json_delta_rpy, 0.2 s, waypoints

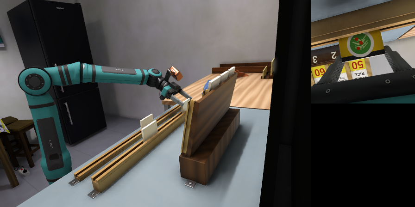R 491 523 91, 84 8 -53, -10 100 0, 87. Camera 980 -239 373, -65 70 -30, 76 65 -11

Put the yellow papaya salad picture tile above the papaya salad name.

{"arm": {"position": {"x": 0.3, "y": 1.0, "z": 7.2}, "rotation": {"roll": 0.0, "pitch": -0.1, "yaw": 0.0}, "grip": 0.70}}
